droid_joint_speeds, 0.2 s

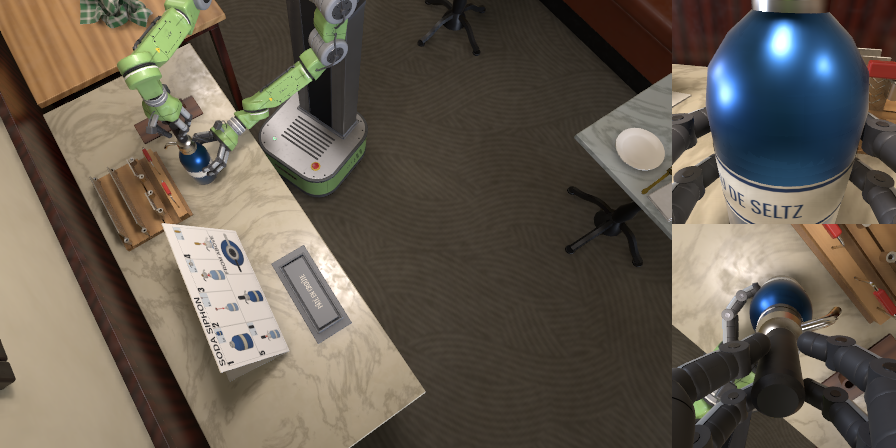R joints -24 33 51 21 131 132 -144, 603 30 1080, 0 0 -100, 49 -87 0, 17, tips 18 -16 146, 18 17 147, -18 16 147, -18 -17 147. L joints -24 1 -7 75 48 20 36, 595 34 887, 97 -17 -17, -17 -98 0, 82, tips 18 50 147, 18 -49 147, -18 -48 147, -18 50 147. Torso joints 827. Base. Camera 872 798 2180, -27 -20 -94, -60 80 0

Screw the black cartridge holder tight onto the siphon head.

[0.00, -0.01, 0.13, -0.18, 0.06, -0.10, -0.92, 0.93, 0.000, 0.013, 0.000, 0.000, -0.015, 0.000, 0.000, -0.016, 0.000, 0.000, 0.014, 0.000, 0.00, 0.00, 0.00, 0.00, 0.00, 0.00, -0.01, 0.47, 0.000, 0.000, 0.000, 0.000, 0.005, 0.000, 0.000, 0.000, 0.000, 0.000, 0.000, -0.005, 0.000, 0.000, 0.000, 0.00]
